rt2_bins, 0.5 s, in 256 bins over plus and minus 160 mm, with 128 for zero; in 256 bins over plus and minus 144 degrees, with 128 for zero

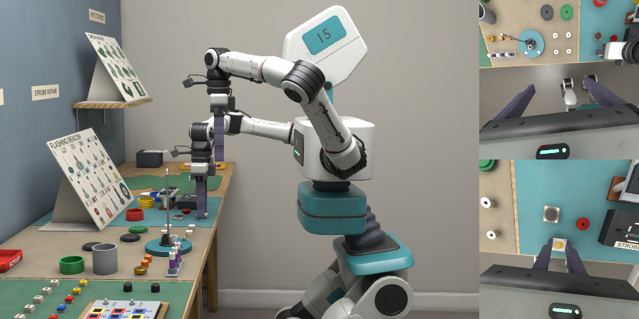R 450 -25 18, 0 0 -100, -14 -99 0, 33. L 397 193 242, 0 0 -100, 0 -100 0, 128. Base. Camera 414 1798 476, -5 -99 -15, -100 5 0

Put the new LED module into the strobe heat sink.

0 136 91 180 128 128 128 209 128 128 128 128 128 128 0 128 128 128
